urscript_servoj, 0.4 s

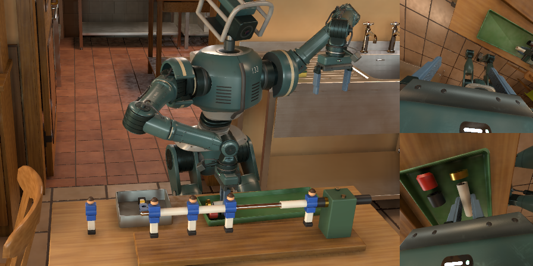R joints 87 45 -108 117 -102 73 -6, 378 -164 20, 1 0 -100, -99 16 -1, 21. L joints -14 136 42 111 139 -91 44, 345 234 372, 0 0 -100, 0 -100 0, 110. Torso joints 365. Base. Camera 1870 -972 984, -83 39 -39, 41 91 5
servoj([1.5163, 0.7811, -1.8929, 2.0465, -1.7835, 1.2689, -0.1091]) # right
rq_move(206) # right
servoj([-0.2473, 2.3754, 0.7409, 1.9308, 2.4183, -1.5797, 0.7760]) # left
rq_move(0) # left
set_torso([0.365])
set_base([0.000, 0.000, 0.0000])

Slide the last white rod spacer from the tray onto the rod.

servoj([1.5431, 0.7935, -1.8751, 2.0643, -1.7526, 1.2943, -0.1141]) # right
rq_move(254) # right
set_base([0.000, 0.000, -0.0004])
